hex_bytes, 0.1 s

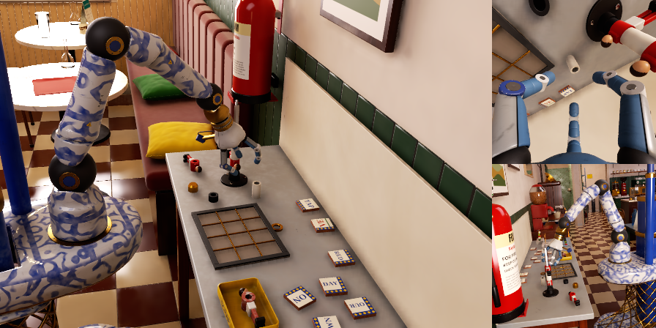R 21 706 1361, 39 89 24, 59 -44 68, 66, tips 0 -41 146, 35 21 147, -35 21 147. Base. Camera 841, 2 46 89, 100 -4 0

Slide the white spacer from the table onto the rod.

7F48378B08217FC8C6883800800800800800800800800800800800800
